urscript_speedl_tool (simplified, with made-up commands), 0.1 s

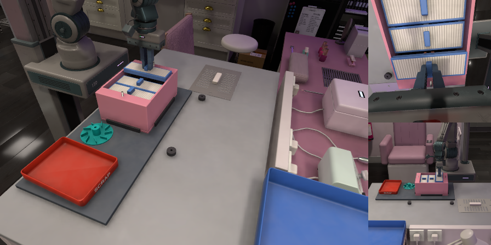R -105 392 743, 0 100 0, -94 0 35, 11. Base. Camera 1399, 3 65 76, 100 -5 0

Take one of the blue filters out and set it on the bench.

speedl(in_tool([-0.001, -0.061, -0.103, 0.00, 0.00, 0.00]), a=5)
rq_move(254)
set_base([0.000, 0.000, 0.00])
